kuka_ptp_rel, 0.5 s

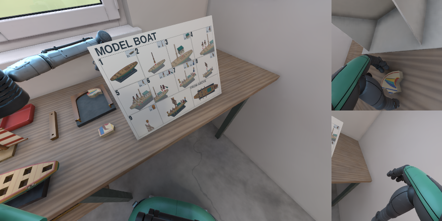R joints 85 100 -11 130 93 -85 33, 419 -341 348, 33 -11 -94, 94 1 33, 96, tips 15 -12 123, 21 106 124, 4 106 125, -13 107 122, -28 104 102. L joints 110 47 -97 63 129 -68 -92, 671 246 23, 24 -1 -97, 7 100 0, 73, tips 15 -3 125, 24 -91 126, 6 -91 125, -10 -41 66, -21 -39 59. Torso joints 106. Base. Camera 226 17 365, 61 16 -77, 18 -98 -6

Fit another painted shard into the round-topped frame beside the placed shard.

R: PTP_REL {A1 -0.06, A2 -0.06, A3 0.07, A4 0.00, A5 -0.04, A6 -0.05, A7 0.02}
L: PTP_REL {A1 -0.55, A2 0.07, A3 0.14, A4 -0.03, A5 -0.09, A6 0.28, A7 -0.33}
L: GRIP(53.9)
L: SET_thumb({thumb_x 0.0, thumb_y -11.4, thumb_z 0.0})
L: SET_index({index_x 0.0, index_y 11.4, index_z 0.0})
L: SET_middle({middle_x 0.0, middle_y 12.3, middle_z 0.0})
